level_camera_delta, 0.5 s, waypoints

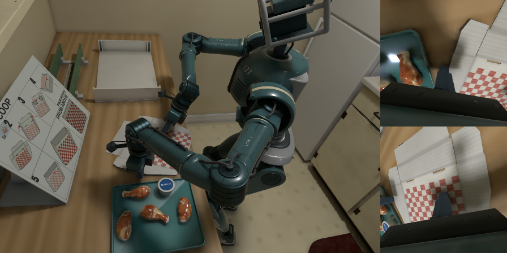R -25 721 718, -41 88 -25, 18 34 92, 0. L -87 723 511, 0 100 -1, 20 1 98, 0. Base. Camera 737, 8 68 73, 99 -12 0

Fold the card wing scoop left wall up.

R501509500500499498500 L502489514523500495501 B499500500
